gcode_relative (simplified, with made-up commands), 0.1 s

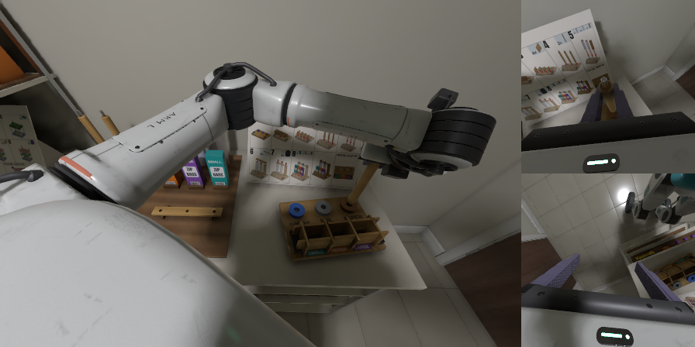R 340 -390 311, 0 0 -100, 0 100 0, 128. L 595 -10 220, 69 13 -71, 19 -98 0, 24. Base. Head 34 45. Camera 137 45 526, 59 39 -71, 56 -83 0

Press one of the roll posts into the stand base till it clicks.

T2 G91 G1 X-0.4 Y0.4 Z-3.7 A0.0 B0.0 C0.0 S0.0
